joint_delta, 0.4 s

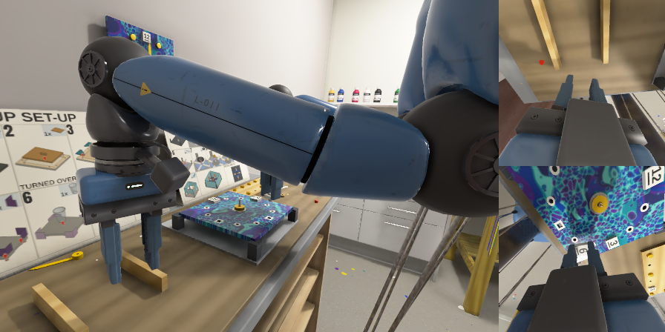R joints -28 -2 109 0 -107 -46, 379 -58 950, 0 -1 -100, 96 -28 0, 23. L joints 15 -3 110 0 -107 -34, 398 304 948, 0 0 -100, -32 -95 0, 34. Torso joints 816. Base. Camera 145 461 1136, 49 -85 -21, -86 -51 5

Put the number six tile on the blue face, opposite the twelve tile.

R413503473505527435477 B500500500
